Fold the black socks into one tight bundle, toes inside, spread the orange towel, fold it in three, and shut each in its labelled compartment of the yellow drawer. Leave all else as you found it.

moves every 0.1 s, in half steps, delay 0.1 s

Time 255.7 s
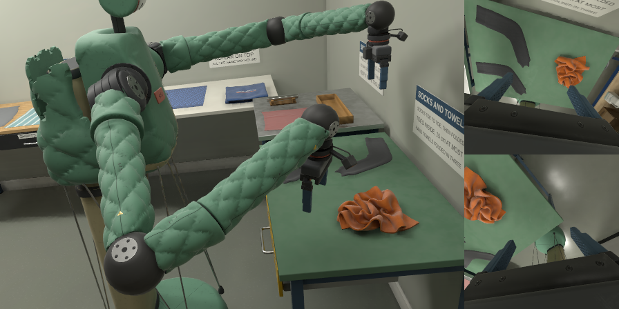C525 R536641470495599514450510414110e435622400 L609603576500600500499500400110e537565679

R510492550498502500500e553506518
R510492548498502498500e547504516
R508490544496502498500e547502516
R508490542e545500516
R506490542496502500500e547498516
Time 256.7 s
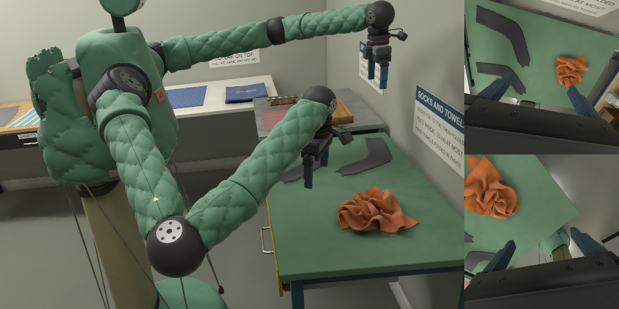C525 R542638492497600508447505415110e454618405 L609603576500600500499500400110e537565679

R503490530496500498500e535494513
R503490528e533492513
R501490526496502498500e531492513
R501490524e529494513
R499492522496502500500e528494511
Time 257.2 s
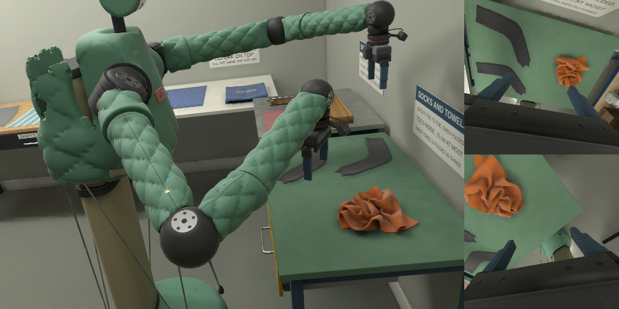C525 R543636500498600504447503415110e461615407 L609603575500600500499500400110e537565679

R499492520496502500500e528494511
R499492518e526494511
R499494516498500498500e520496509
R499492514498500498500e520498511
R499492514e520498511
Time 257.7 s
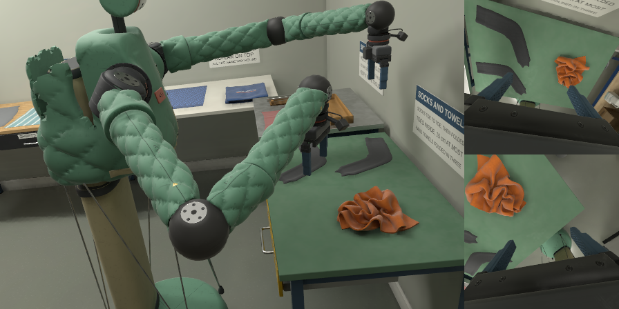C525 R544635504499600502446501416110e466612409 L609603576500600500499500400110e537565679

R500494512498500500500e518498509
R498494510e516498509
R498496508498500498500e512502506
Re510504506
hold
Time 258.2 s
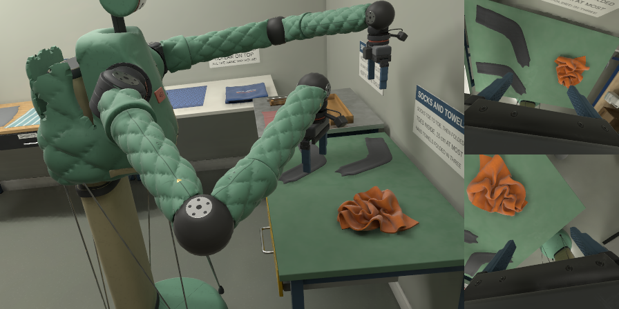C525 R544635506500600500446500416110e468610410 L609603576500600500499500400110e537565679

R498494502
hold
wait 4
R496494504
hold
hold
